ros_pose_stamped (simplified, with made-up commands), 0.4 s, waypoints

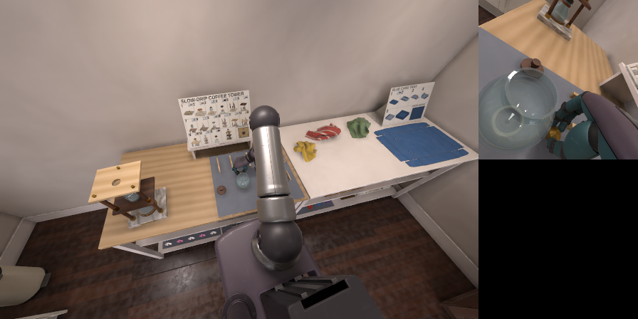R 529 -53 51, 1 0 -100, 28 96 0, 14, tips 15 32 124, 24 61 126, 6 63 125, -10 41 57, -22 41 52. Base. Camera 14 129 919, 57 -19 -80, -32 -95 0
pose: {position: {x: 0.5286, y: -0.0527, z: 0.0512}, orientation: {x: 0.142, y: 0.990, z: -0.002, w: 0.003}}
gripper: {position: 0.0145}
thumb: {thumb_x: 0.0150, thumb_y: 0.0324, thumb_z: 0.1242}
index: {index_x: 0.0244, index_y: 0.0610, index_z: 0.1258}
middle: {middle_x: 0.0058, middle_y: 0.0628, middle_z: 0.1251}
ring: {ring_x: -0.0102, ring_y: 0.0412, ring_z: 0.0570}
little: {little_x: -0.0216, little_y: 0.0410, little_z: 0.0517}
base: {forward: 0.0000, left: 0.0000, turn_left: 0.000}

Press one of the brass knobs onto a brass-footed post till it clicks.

pose: {position: {x: 0.5291, y: -0.0351, z: 0.1504}, orientation: {x: 0.142, y: 0.990, z: -0.001, w: 0.001}}
gripper: {position: 0.0003}
thumb: {thumb_x: 0.0170, thumb_y: 0.0528, thumb_z: 0.1171}
index: {index_x: 0.0224, index_y: 0.0504, index_z: 0.1222}
middle: {middle_x: 0.0058, middle_y: 0.0526, middle_z: 0.1210}
ring: {ring_x: -0.0102, ring_y: 0.0430, ring_z: 0.0557}
little: {little_x: -0.0214, little_y: 0.0417, little_z: 0.0510}
base: {forward: -0.0001, left: 0.0002, turn_left: 0.000}
